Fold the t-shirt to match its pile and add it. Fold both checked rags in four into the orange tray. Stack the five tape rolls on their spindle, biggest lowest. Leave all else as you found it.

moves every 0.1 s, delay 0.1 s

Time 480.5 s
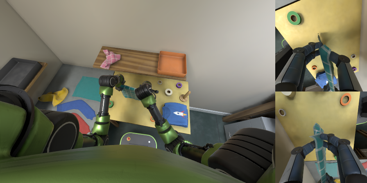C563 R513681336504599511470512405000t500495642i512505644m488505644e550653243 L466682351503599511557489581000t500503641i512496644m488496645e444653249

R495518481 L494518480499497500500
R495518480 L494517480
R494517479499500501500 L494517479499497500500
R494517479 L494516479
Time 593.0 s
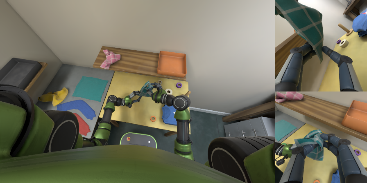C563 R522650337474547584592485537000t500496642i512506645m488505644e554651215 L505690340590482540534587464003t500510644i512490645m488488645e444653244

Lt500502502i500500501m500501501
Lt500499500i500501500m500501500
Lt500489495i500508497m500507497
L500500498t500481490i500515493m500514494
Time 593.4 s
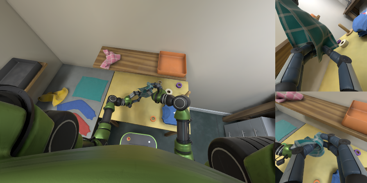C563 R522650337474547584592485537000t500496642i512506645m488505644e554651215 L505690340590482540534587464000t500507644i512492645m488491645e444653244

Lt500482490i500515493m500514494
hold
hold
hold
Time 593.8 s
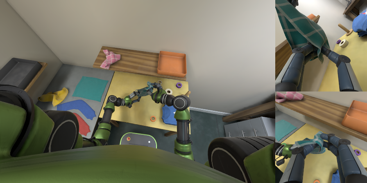C563 R522650337474547584592485537000t500496642i512506645m488505644e554651215 L505690340590482540534587464000t500504642i512495644m488493644e444653244

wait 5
R502501498 L497497500498499500500
R505503498 L495494500496497500500
R510507497 L490488500493495501500
R514510497501500501500 L487483501491493501500
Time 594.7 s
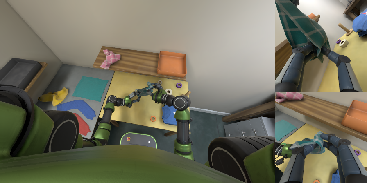C563 R523650336474547584592485537000t500496642i512506645m488505644e554650215 L504689340589483542534586462000t500504642i512495644m488493644e444653242

R518513496 L484477502488491502500
R519516495502499502500 L483474501485490502500
R518518495 L483471501483489502500
R516519496502499501500 L485470501483489502500
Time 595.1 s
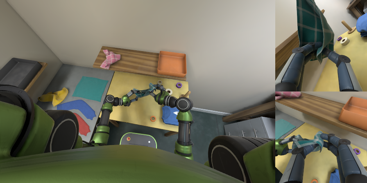C563 R529655335472545585592486538000t500496642i512506645m488505644e551650212 L498681342584494554537580452000t500504642i512495644m488493644e444652236

R512519497502499501500 L489468501483489502500
R509519497 L492468501483489502500
R505519498501500502500 L496469500483488502500
R503517498502500502500 L498471500482488502500
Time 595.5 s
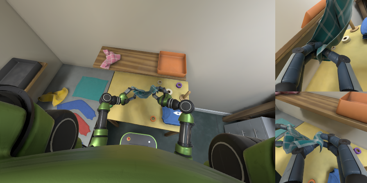C563 R532661335471543585591486538000t500496642i512506645m488504644e548649210 L495673342578506563540572443000t500504642i512495644m488493644e444651231

R501517498502499502500 L500472500483488502500m500512495
R500517498502499502500 L501472499483489501500
R498517498502499502500 L502472499483489501500
R498517498502499502500m500488494 L503471499483489502500
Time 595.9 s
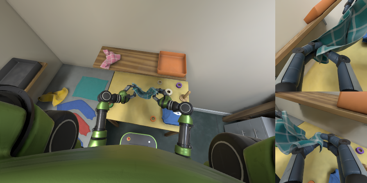C563 R533666334469541586591487539000t500496642i512506645m488504644e548649209 L495664343569520570547561436000t500504642i512495644m488493644e443650229

R497517499502499502500 L504471500482489502500
R496517499502499502500 L505471500483489502500
R495516499 L505474499484489502500
R494514499502499501500 L505477499486491502500
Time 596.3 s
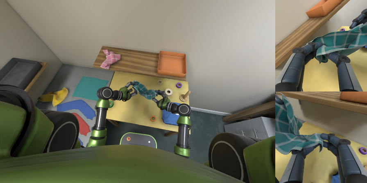C563 R531672334467538586591489539000t500496642i512506645m488504644e548649209 L496656343559536572554550432000t500504642i512495644m488494644e441651233

R495511499501499501500 L504482499489493501500i500513494
R496508499 L504486499492495501500
hold
hold
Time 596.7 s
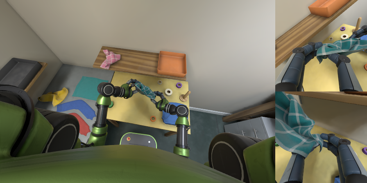C563 R530676334466537587591489540000t500496642i512506645m488504644e548649208 L497650343553546572558542430000t500504642i512495644m488494644e441652238

R499500499 L500498499499499500500m500512495
hold
Lt500485492
hold
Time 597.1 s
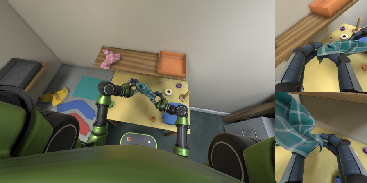C563 R530676334466537587591489540000t500496642i512506645m488504644e548649208 L497650343552547572559541431000t500504642i512495644m488494644e441652238

hold
Rt500509495i500491496m500493496
R500499499t500498500i500501500m500503500
Rt500489503i500508502m500510502
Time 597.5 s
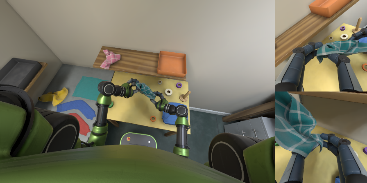C563 R530676334466537587591489540000t500495642i512507645m488505644e548649208 L497650343552547572559541431000t500504642i512495645m488494644e441652238

Rt500487504i500510502m500512503
Rt500487504i500510502m500511503
Rt500494502i500505501m500505501
Rt500499500
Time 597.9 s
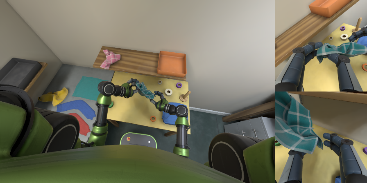C563 R530676334466537587591489540016t500483646i512516647m488516647e548648208 L497650343552547572559541431000t500504642i512495645m488494644e441652238

Rt500498500i500503500m500502500
R501499498
R501498497t500497500m500503500
R502498495t500496500i500504500m500504500
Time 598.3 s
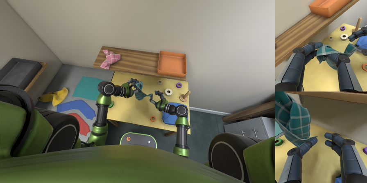C563 R530676334466537587591489540020t500481646i512518647m488518647e548648208 L497650343552547572559541431000t500504642i512495645m488494644e441652238

R502497494
Rm500503500
R501498496
hold
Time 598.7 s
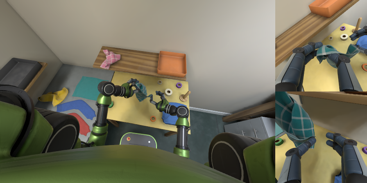C563 R530675333466537587591489540027t500477646i512522647m488521647e547648207 L497650343552547572559541431000t500504642i512495645m488494644e441652238

hold
hold
hold
R501501497501499501500t500499500i500501500m500501500
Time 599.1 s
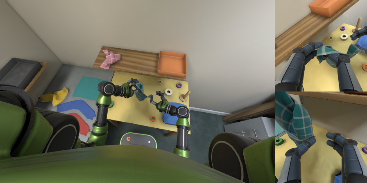C563 R530675332466537587591489540027t500477646i512522647m488522647e547648207 L497650343552547572559541431000t500504642i512495645m488494644e441652238

R503503495502499502500t500498500i500502500m500502500
R506506491503498503500
R508510488505498504500t500497500i500503500m500503500
R509514484506497505500t500497500i500503500m500503500
